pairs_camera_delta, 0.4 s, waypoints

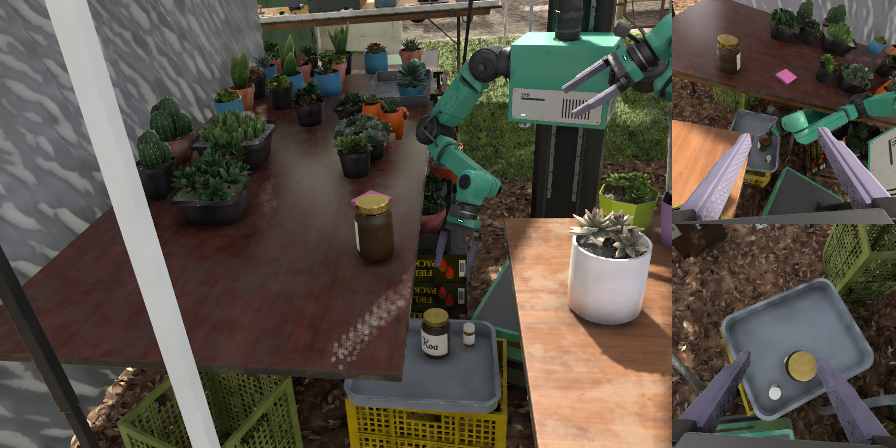R 311 116 1577, -21 97 12, -76 -24 61, 80. L 526 -276 1310, -71 48 52, 1 -73 68, 80. Camera 1443, -10 -88 -47

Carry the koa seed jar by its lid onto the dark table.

R: position x=-11 y=+99 z=+104 rotation rx=+1.4 ry=+15.7 rz=+8.2 | L: position x=+0 y=+0 z=+0
